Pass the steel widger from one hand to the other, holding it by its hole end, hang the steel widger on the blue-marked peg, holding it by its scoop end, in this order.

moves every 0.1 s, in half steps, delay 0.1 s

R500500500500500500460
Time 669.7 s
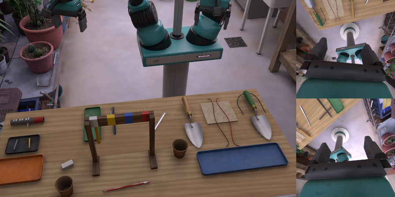C543 R425637493500600499404500528094 L555635490500600501404500529094

R514506498500500500460
R533516492500502500460
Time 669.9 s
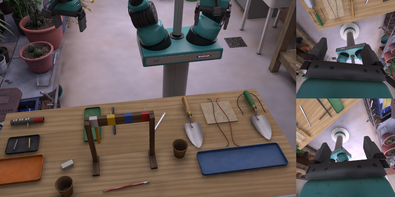C543 R425637493500600499404500529086 L554635490500600501404500529094

R556530486500502500460
R578542483500504500460
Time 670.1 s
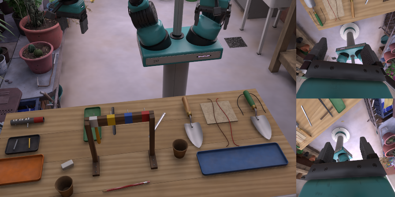C543 R429639491500600499404500529068 L555635490500600501404500529094

R592548480500504500500
R592550480500504500500
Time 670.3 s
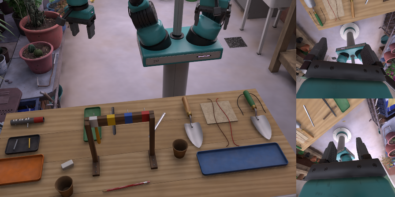C543 R436643490499600500405500530054 L555635490500600501404500529094

R590554481500504500500
R590556479500504498500
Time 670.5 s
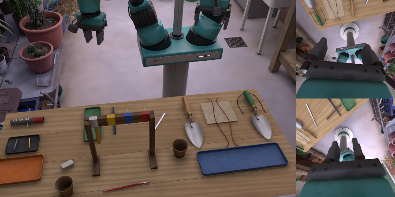C543 R446648487499600500405499532036 L555635490500600501404500529094

R590560479500504498500
R588560481500504500500
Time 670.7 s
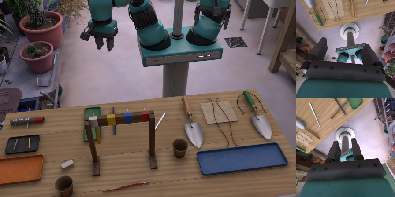C543 R458656484500600500406500534032 L555635490500600501404500529094

R586562481500504500500
R582564482500504498500
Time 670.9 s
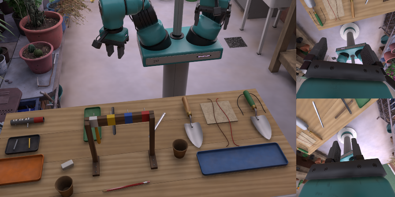C543 R468663482499600500406499535032 L555635490500600501404500529094

R582570482500506498500
R580572482
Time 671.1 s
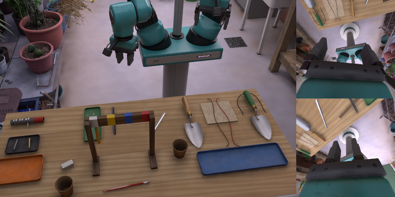C543 R477670480500600500407500537032 L555635490500600501404500529094

R576574483500504500500
R572578482500504500500
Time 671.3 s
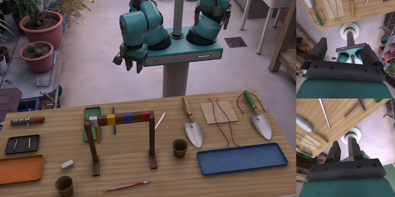C543 R485678478500600500408500538032 L555635490500600501404500529094

R568582484500504500500
R564586485500504500500
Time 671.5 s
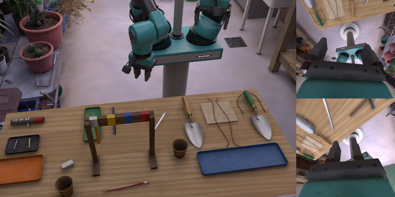C543 R493686476499600500408499540032 L555635490500600501404500529094

R558590486500504498500
R553594487500504498500
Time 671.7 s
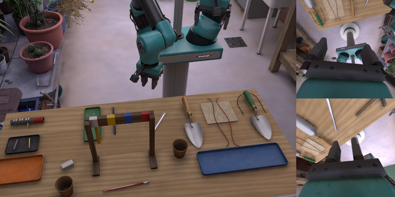C543 R500696474499600500409499541032 L555635490500600501404500529094

R545596490498506500500
R539600491
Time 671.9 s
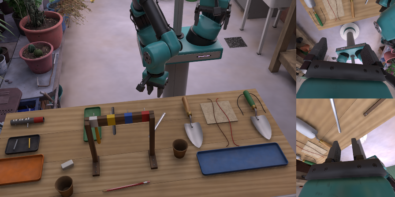C543 R505706473500600500410500543032 L555635490500600501404500529094

R529600493500504498500
R519594495500504498500
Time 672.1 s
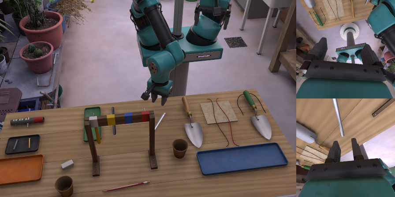C543 R509717472499600500410499544032 L555635490500600501404500529094

R511580496
R506562499
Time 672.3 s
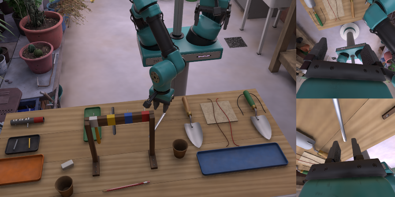C543 R511727471500600500411500545032 L555635490500600501404500529094

R502538500
R500518500
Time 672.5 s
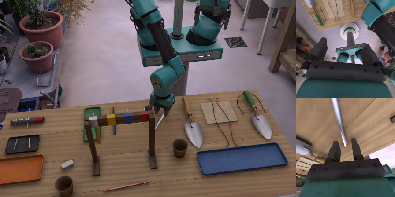C543 R512733471500600500411500545032 L555635490500600501404500529094

R500506500
hold
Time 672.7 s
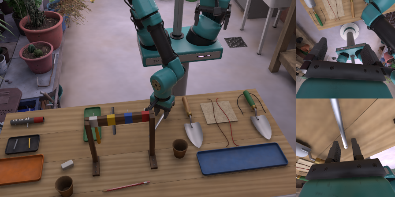C543 R512734471500600500411500545032 L555635490500600501404500529094

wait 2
R502502498
R502506498
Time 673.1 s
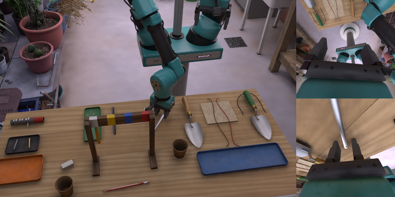C543 R512735471500600500411500545032 L555635490500600501404500529094

R502510500
R502512500
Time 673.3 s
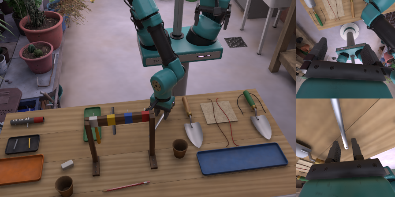C543 R512735471500600500411500545032 L555635490500600501404500529094

R500512500
R500512500
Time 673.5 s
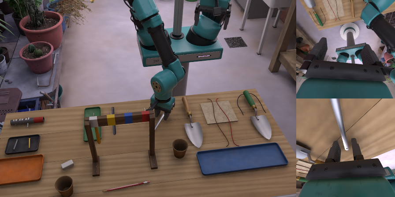C543 R512736470500600500411500545032 L555635490500600501404500529094

R500512500
R500512500
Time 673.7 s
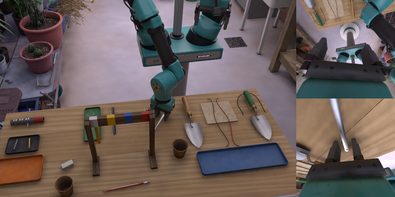C543 R512738470500600500411500545032 L555635490500600501404500529094

R500510500
R500500500
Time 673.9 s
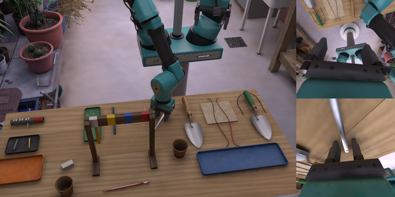C543 R512739470500600499411500545032 L555635490500600501404500529094

hold
hold
hold
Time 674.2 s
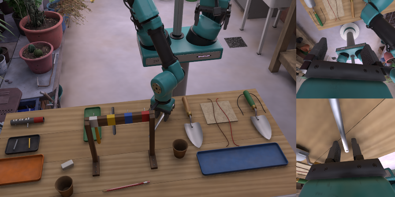C543 R512739470500600500411500545032 L555635490500600501404500529094

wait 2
R500504500
R500506500500500500468
hold
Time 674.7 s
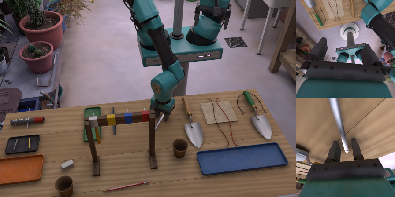C543 R512739470500600500411500545033 L555635490500600501404500529094

hold
hold
